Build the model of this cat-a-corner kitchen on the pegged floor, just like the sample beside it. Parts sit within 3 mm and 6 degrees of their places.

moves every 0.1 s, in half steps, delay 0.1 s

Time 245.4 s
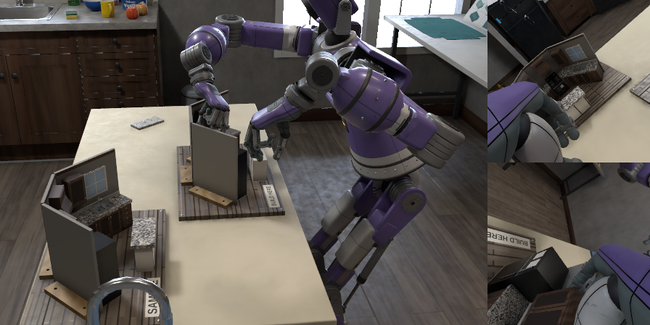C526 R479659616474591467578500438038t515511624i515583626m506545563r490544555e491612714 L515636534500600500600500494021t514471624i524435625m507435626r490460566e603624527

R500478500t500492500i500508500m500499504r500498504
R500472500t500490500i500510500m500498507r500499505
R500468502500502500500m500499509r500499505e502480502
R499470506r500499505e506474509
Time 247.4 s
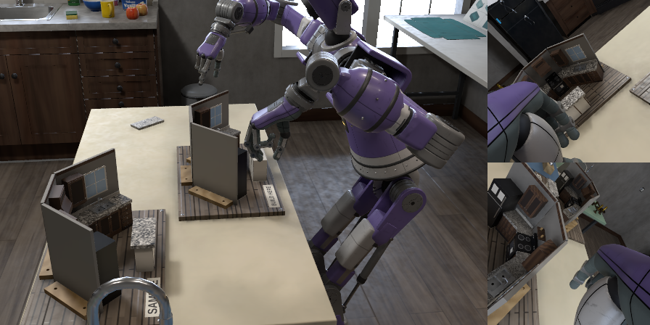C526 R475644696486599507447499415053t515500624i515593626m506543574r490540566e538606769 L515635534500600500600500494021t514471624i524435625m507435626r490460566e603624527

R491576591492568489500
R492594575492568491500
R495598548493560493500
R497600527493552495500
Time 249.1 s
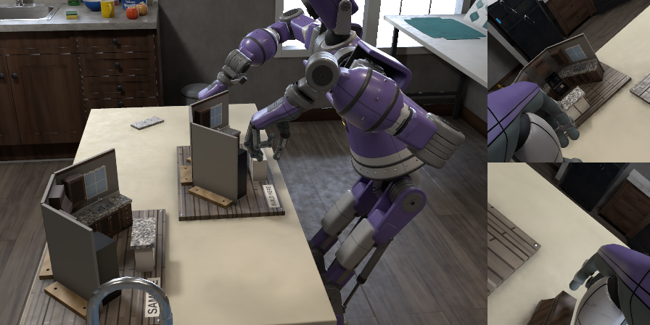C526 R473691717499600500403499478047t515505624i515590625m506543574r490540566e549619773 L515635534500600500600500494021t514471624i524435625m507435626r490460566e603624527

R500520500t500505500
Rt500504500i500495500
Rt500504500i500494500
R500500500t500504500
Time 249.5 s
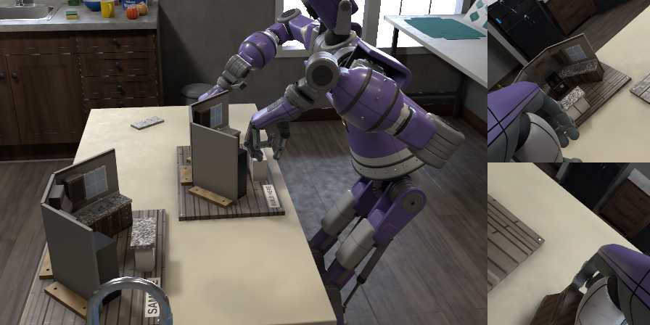C526 R473694717500600500403500478038t515511624i515583625m506543574r490540566e548619773 L515635534500600500600500494021t514471624i524435625m507435626r490460566e603624527

Rt500499500i500499500
Rt501508500i501492500m500500499r500500499
Rt501516498i501484498m500500497r500500497
Rt502522497i502478497
Rm500500497r500500497
Rt501523496i502477496m500500497r500500497
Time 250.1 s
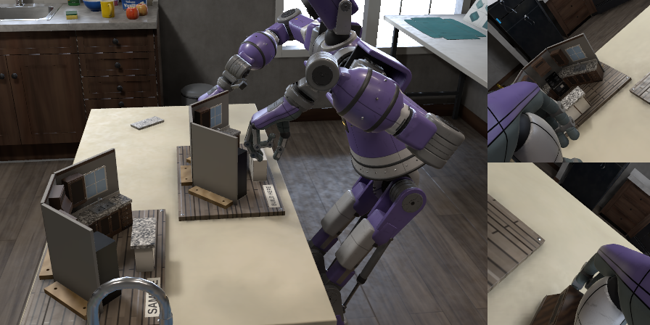C526 R473694717500600500403500478034t515513624i515580625m506544572r490540563e548619773 L515636534500600500600500494021t514471624i524435625m507435626r490460566e603624527

Rm500500497
Rm500500497r500500497
R500494500m500500497r500501497
R500484500
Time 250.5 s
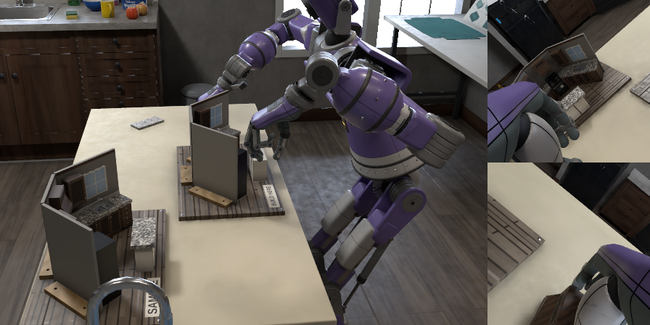C526 R474694717500600500403500478034t515513624i514580625m506544568r490540560e548619773 L515636534500600500600500494021t514471624i524435625m507435626r490460566e603624527

R500474500m500500497r500501497
R500468500
R500474500
R500480500i503477496m500501498r500501499
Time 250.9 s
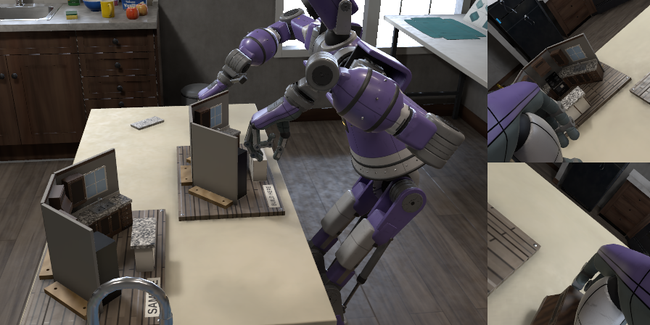C526 R473688717499600500402499478034t515513624i514580625m506544565r490542557e550619773 L515635534500600500600500494021t514471624i524435625m507435626r490460566e603624527

hold
R500496500
hold
hold
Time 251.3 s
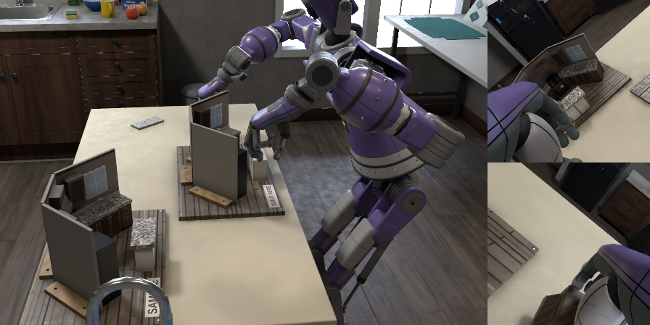C526 R474687717500600500403500478034t515513624i515580625m506545563r490543556e551619773 L515635534500600500600500494021t514471624i524435625m507435626r490460566e603624527

R500486500
R500466500500498498500
R500440500500490498500
R500416498500480500500
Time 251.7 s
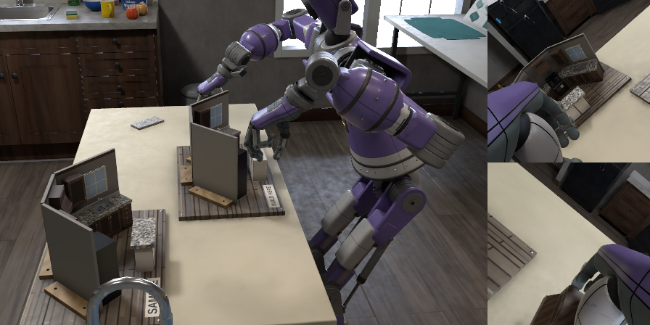C526 R474682717500600500403500476034t515513624i515580625m506545563r490543556e551618773 L515636534500600500600500494021t514471624i524435625m507435626r490460566e603624527

R500404498500472500500
R499400494500464500500
R499392482500456500500
R500388465500450500500
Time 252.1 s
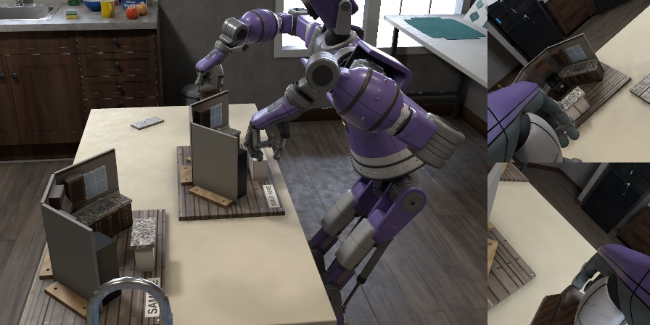C526 R473660716500600500411500454034t515513624i515580625m506545563r490543556e554617774 L515635534500600500600500494021t514471624i524435625m507435626r490460566e603624527

R497398442500450500500
R497410419500450500500e428450475 Le500500498
R497434401500450498500e420444466
R497454387500450498500e414446455
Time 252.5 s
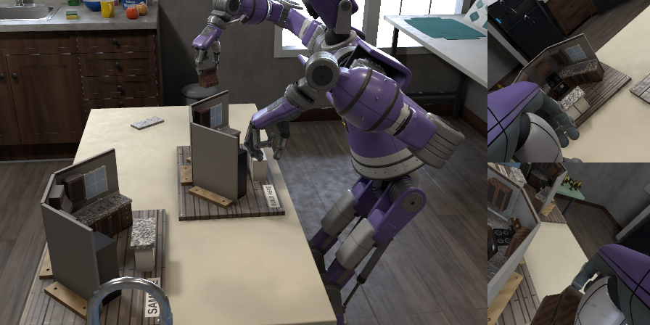C526 R473638702499600500435500424034t515513624i515580625m506545563r490543556e543610771 L515635534500600500600500494021t514471624i524435625m507435626r490460566e603624527

R497478378500450498500e413456447
R495490377498450500500e413464437
R496496372498448500500e410470425
R496502374498450500500e413482417
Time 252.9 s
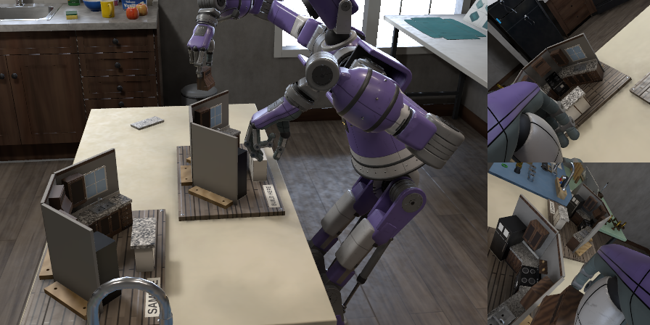C526 R472634675500600500469500405034t515513624i515580625m506545563r490543556e523599759 L515635534500600500600500494021t514471624i524435625m507435626r490460566e603624527

R495504377498452500500e417488406
R497504376498452500500e421494395
R498508393498464500500e440502408
R498512415498478500500e460504428
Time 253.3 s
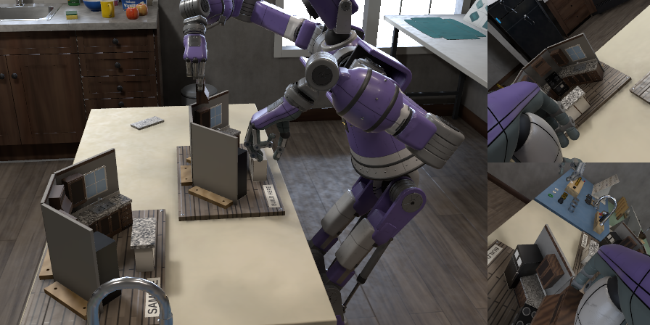C526 R471635648501600500505500400034t515513624i515580625m506545563r490543556e504596738 L515636534500600500600500494021t514471624i524435625m507435626r490460566e603624527

R499526441
R500542469500498500500
R500560488
R500570498
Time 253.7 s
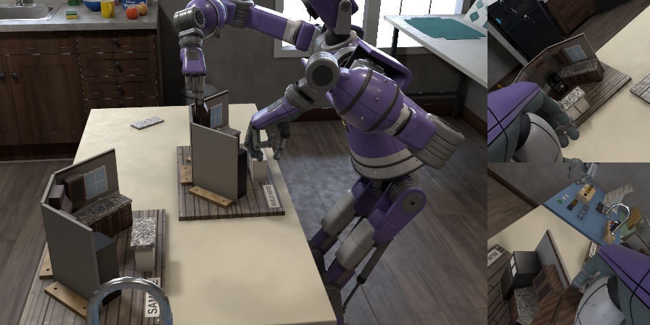C526 R471642637501600500512500401034t515513624i515580625m506545563r490543556e497598726 L515635534500600500600500494021t514471624i524435625m507435626r490460566e602624527

R498562500e497524505
R500540500
R500518500
hold
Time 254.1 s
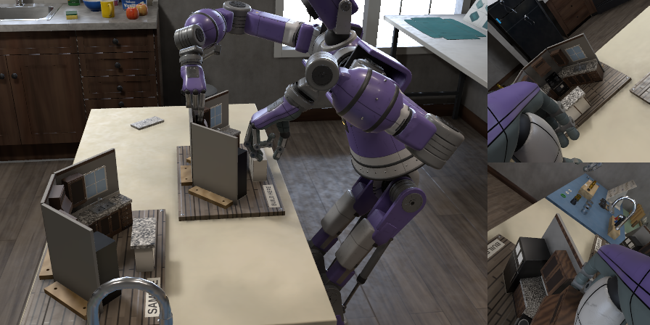C526 R471653637501600499512499401034t515513624i515580625m506545563r490543556e496603727 L515635534500600500600500494021t514471624i524435625m507435626r490460566e602624527

hold
hold
R498500500
R494502501
R492502502
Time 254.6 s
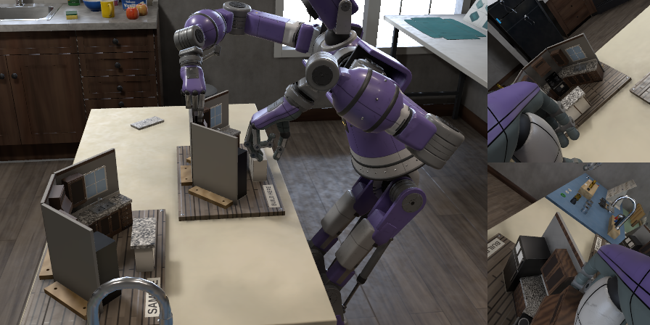C526 R470653637501600499512499401034t515513624i515580625m506545563r490543556e496604727 L515635534500600500600500494021t514471624i524435625m507435626r490460566e603624527

R492502502
R494504499
R496508499
R498510500
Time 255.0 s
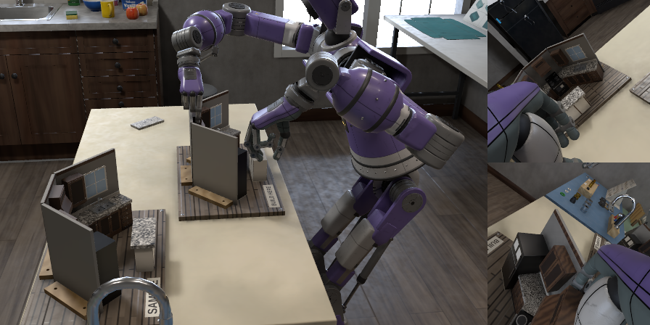C526 R468654637501600499512499401034t515513624i515580625m506545563r490543556e496604726 L515636534500600500600500494021t514471624i524435625m507435626r490460566e603624527

R498510500
R498510500
R498510500
R500508500
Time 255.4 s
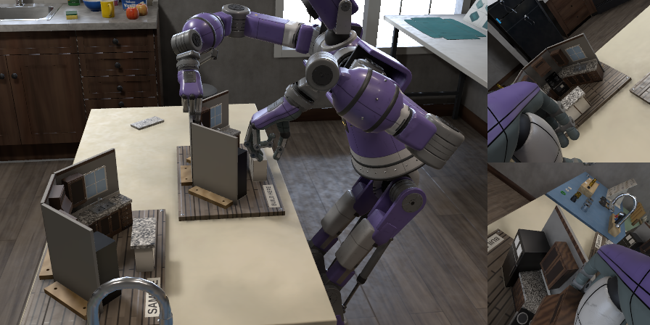C526 R468657637501600499512499401034t515513624i515580625m506545563r490543556e495606726 L515635534500600500600500494021t514471624i524435625m507435626r490460566e603624527

hold
hold
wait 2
Rt500517498i502483498
R498500500t500506500i501494500
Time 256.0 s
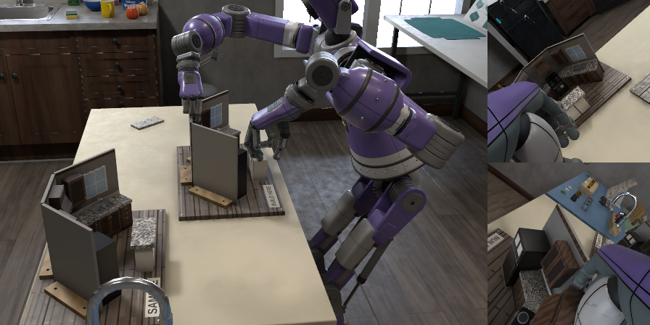C526 R468657637501600499512499401034t515513624i515580625m506545563r490543556e495606726 L515636534500600500600500494021t514471624i524435625m507435626r490460566e603624527

Rt500499500i500501500
R500498500t500499500
R500492500t500498500i500502500
R500484500t500498500i500502500
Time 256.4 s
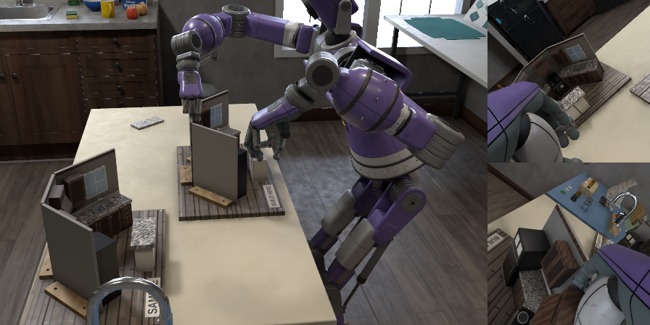C526 R468657637501600499512499401037t515511624i515582626m506545563r490543556e495606726 L515636534500600500600500494021t514471624i524435625m507435626r490460566e603624527

R500470500t500495500i500505500m500500502r500499502
R500460500t500493500i500507500m500499506r500499505
R500464500m500500506r500498506e504478499
R500474500t500497500m500500506r500498506
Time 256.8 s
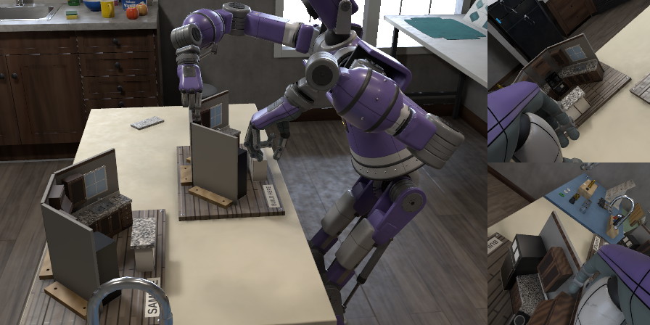C526 R468651637501600499512499401044t515507624i515587626m506544565r490542558e496604726 L515635534500600500600500494021t514471624i524435625m507435626r490460566e602624527

Rm500500505r500499505
R500498500m500499505
Rr500500502
Rr500500501
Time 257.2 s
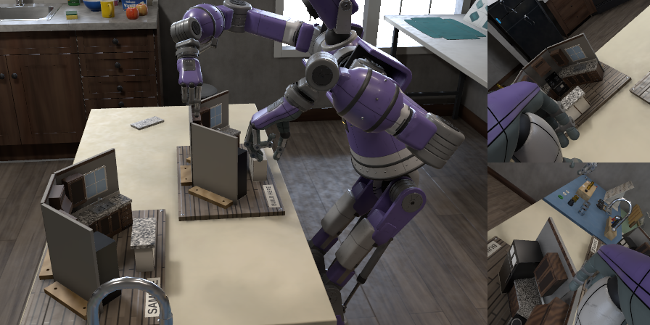C526 R468648637501600499512499401048t515503624i515590626m506544573r490540565e496602726 L515636534500600500600500494021t514471624i524435625m507435626r490460566e603624527

hold
Rt501499500i500503500
Rt500494500i499508500
Rt500488500i500512499
Rt500486499i500512498
hold
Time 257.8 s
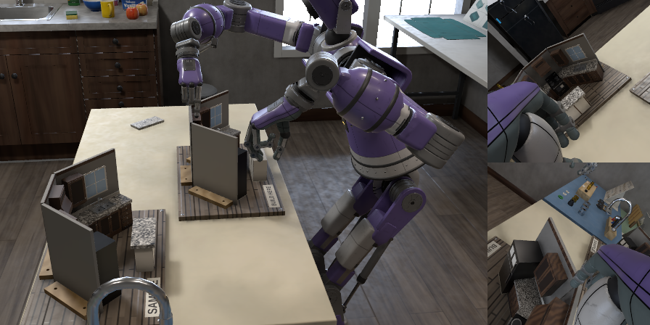C526 R468648637501600499512499401058t515497625i515598625m506543574r490540566e496602726 L515636534500600500600500494021t514471624i524435625m507435626r490460566e603624527

hold
hold
hold
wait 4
R498484500t500508501i500491501
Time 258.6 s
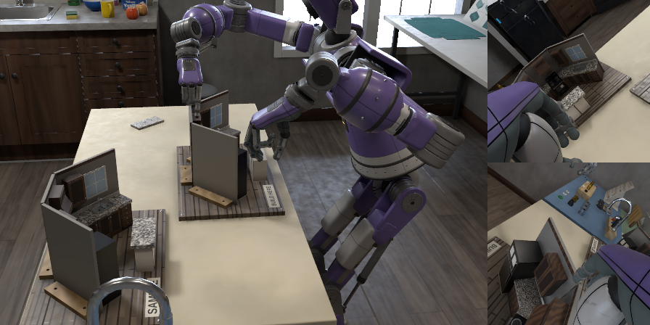C526 R468648637501600499512499401071t515488623i515605624m506543574r490540566e496602726 L515635534500600500600500494021t514471624i524435625m507435626r490460566e603624527

R497468507500502500500t500509501i500490501
R488452525500512500500t500508501i500491501
R475448550500522500500t500506500i500496500
R460470579500540502500t500506501i500493501m500500499e533480557
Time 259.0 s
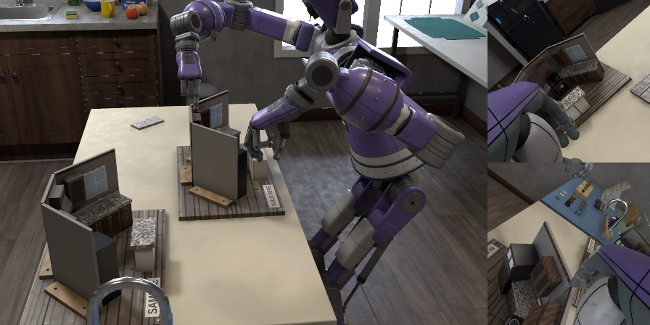C526 R467642639501600499508499400058t515497624i515595625m506543574r490540566e497599728 L515636534500600500600500494021t514471624i524435625m507435626r490460566e603624527

R450500601500556500500t500502500i500499500m500501500e544486573
R447522608500564500500
R445536608502568500500m500500501
R447544606502568500500i500501500
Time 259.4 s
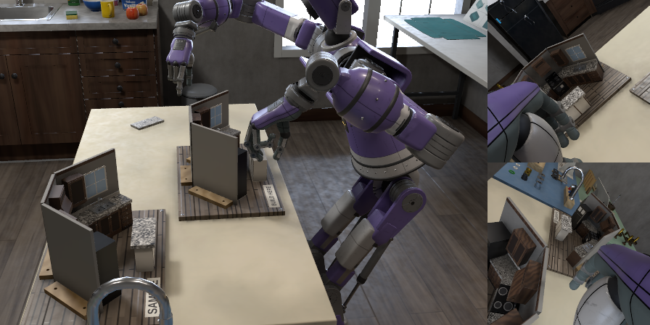C526 R457640660500600499470499405053t515501625i515592625m506544574r490540566e506597742 L515635534500600500600500494021t514471624i524435625m507435626r490460566e603624527

R449546604502568500500e540510547
R449548604502568500500e533506536
R449548604502568500500e528508529
R448548602502566500500e518510519
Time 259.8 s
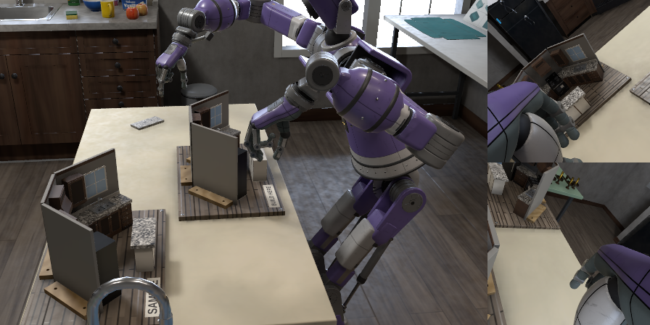C526 R445650683501600500426501433054t515500624i515593625m506544575r490540566e515599753 L515635534500600500600500494021t514471624i524435625m507435626r490460566e603624527

R446548602502566500500
R447548604502568500500
R447548604502570500500
R447550606502570500500e488512492
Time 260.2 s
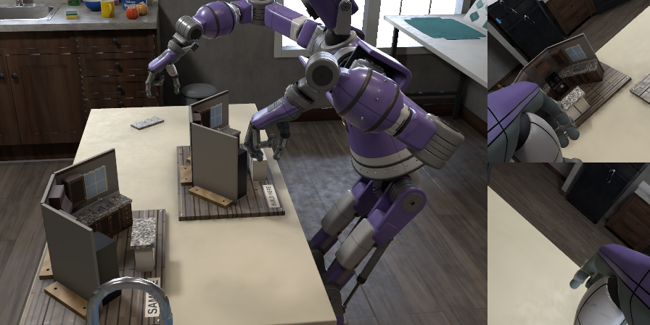C526 R434660706502600499403502477054t515500624i515593625m506544575r490540566e518603756 L515635534500600500600500494021t514471624i524435625m507435626r490460566e602624527

R447552606502570500500e479510484
R448556600502568500500e470518473
R449564597502568500500e461526465
R454572588502564500500e453534454
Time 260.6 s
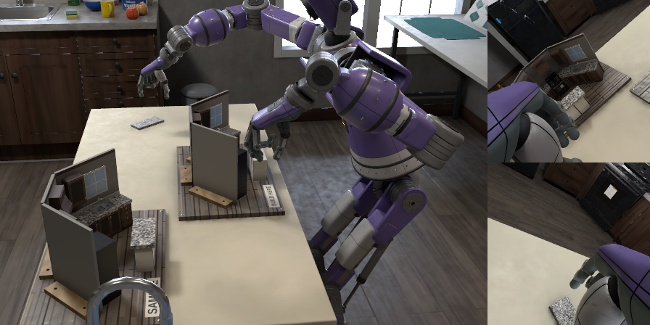C526 R423672729502600498404503529054t515500624i515593625m506543575r490540566e513606753 L515635534500600500600500494021t514471624i524435625m507435626r490460566e602625527

R458586579502562500500e448546443
R468590557502546500500e455556444
R480588534502528500500e468556451
R491566516500514502500
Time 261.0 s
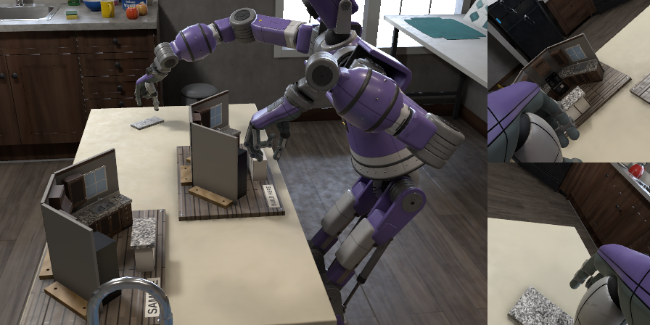C526 R415689746502600498425503566054t515500624i515593625m506543575r490540566e503615742 L515636534500600500600500494021t514471624i524435625m507435626r490460566e603624527

R496540503
R500520498
R500508498
hold
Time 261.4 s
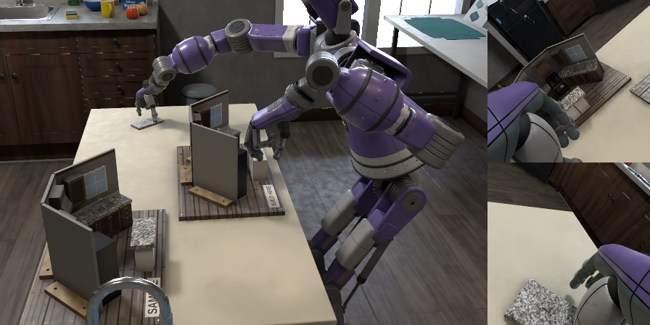C526 R414699748501600498429503571054t515500624i515593625m506543575r490540566e501622738 L515635534500600500600500494021t514471624i524435625m507435626r490460566e603624527

hold
R500516500t500503500i500497500
R502530500t500505498i500494496
R502532500t500505497
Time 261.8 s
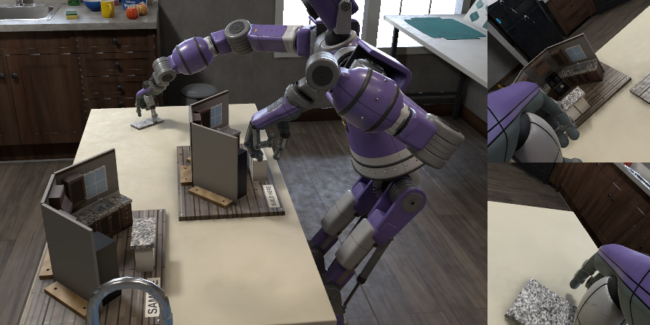C526 R414701749501600498429502571053t515500624i515593625m506543575r490540566e500623737 L515635534500600500600500494021t514471624i524435625m507435626r490460566e603624527

R500526500t500506493i500495492
R500518500t500504493i500496492
R502520498i500495492
R500518500t500507491i500495493
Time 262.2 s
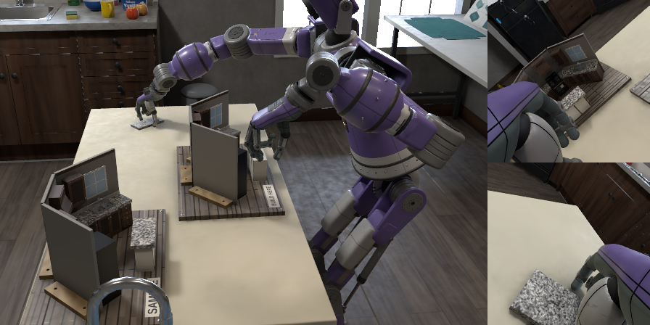C526 R414705748501600498429502571042t515507618i515585617m506543575r490540566e500626736 L515635534500600500600500494021t514471624i524435625m507435626r490460566e603624527

R498518502t501507491i501495493
R498516502t501507492i501495495
Rt500501500i500500501
Rt500502502i500498502m500500499
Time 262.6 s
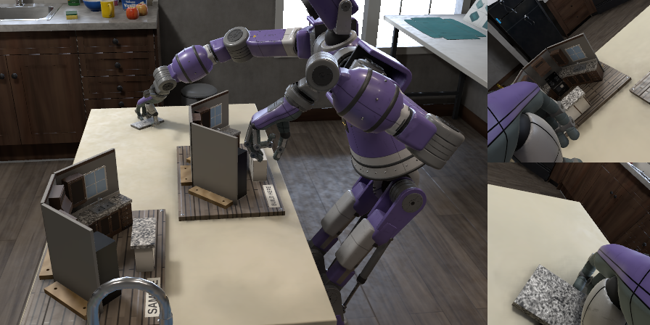C526 R414708749502600498429503571033t516514608i516579608m506543575r490540566e500628735 L515636534500600500600500494021t514471624i524435625m507435626r490460566e603624527

Rt499503502i500496501m500500497r500500497
Rt500504501
Rt500504500m500500497r500500497
Rm500500497r500500497
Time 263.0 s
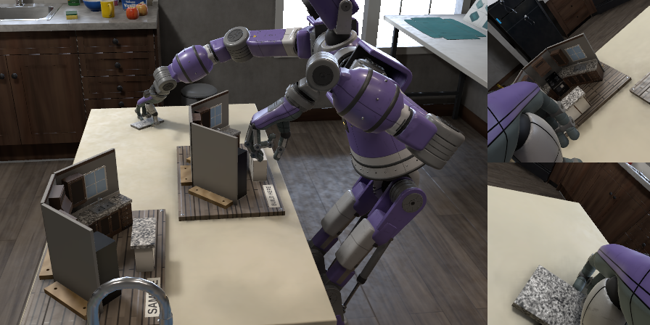C526 R414708748501600498429502571033t515513610i516579609m506544572r490540564e500628735 L515636534500600500600500494021t514471624i524435625m507435626r490460566e603624527

hold
Rm500500497r500500497
hold
Rm500500497r500501498
hold
R502504500m500500497r500501499
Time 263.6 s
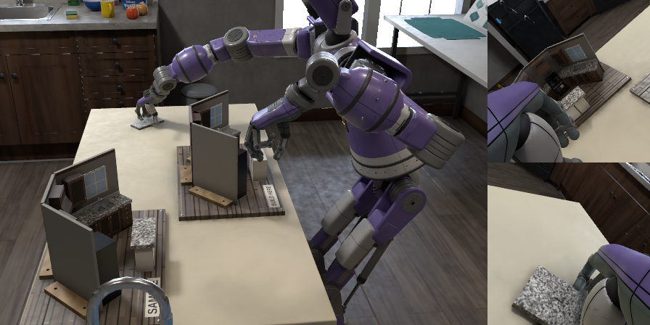C526 R414708748501600498429502571033t515513610i516579609m506544567r490541559e500628735 L515636534500600500600500494021t514471624i524435625m507435626r490460566e603624527

R502502500
R500498502t501504500m500501498r500501499
R500494502
R500490500
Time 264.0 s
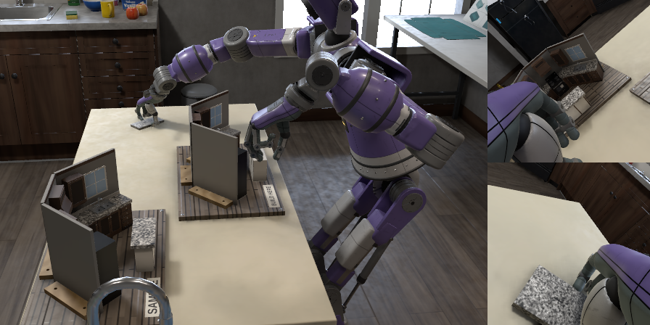C526 R414707749501600498429502571033t515514610i516579609m506544564r490542558e500628735 L515636534500600500600500494021t514471624i524435625m507435626r490460566e602624527

R500484500
R500480500
R500476500
R502476498
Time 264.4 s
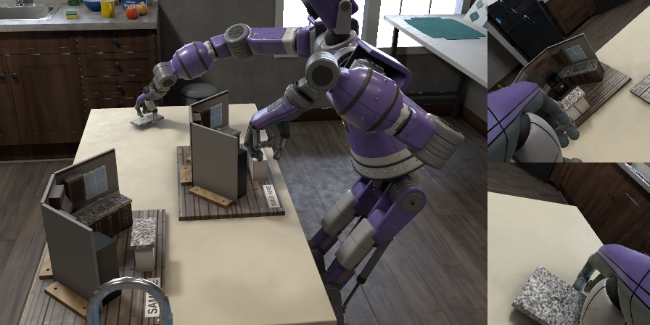C526 R414704749501600498429502571033t516514610i515579609m506545564r490542558e500626736 L515635534500600500600500494021t514471624i524435625m507435626r490460566e602624527

R500478500
R500480500
R500490500
hold
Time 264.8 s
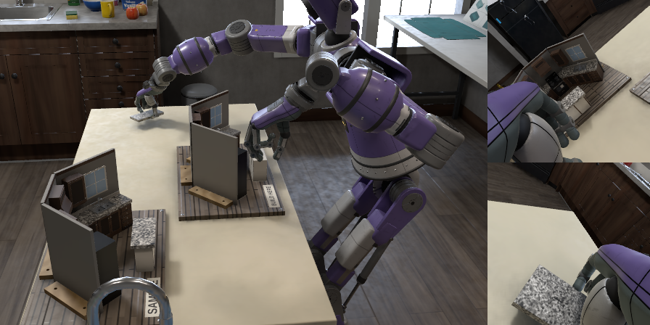C526 R414699749501600498429502571033t516514610i515579609m506545564r490542558e501623738 L515635534500600500600500494021t514471624i524435625m507435626r490460566e602624527

hold
R500484500500498500500e500484502
R500462500500496500500
R500432500500488500500
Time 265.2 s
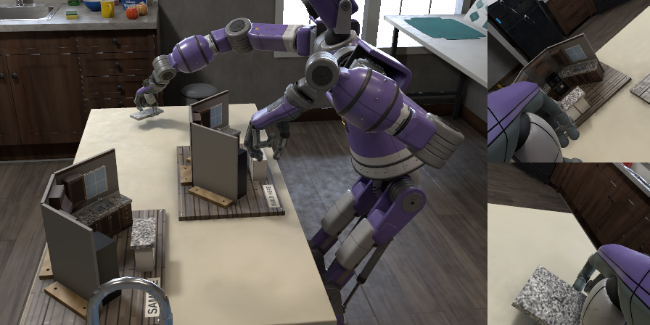C526 R414696749501600498429502570033t516514610i515579609m506545564r490542558e501621738 L515635534500600500600500494021t514471624i524435625m507435626r490460566e603624527

R502410500500476498500
R503398495500462498500
R509398492500450500500e539456545
R513402485500442500500e543458543
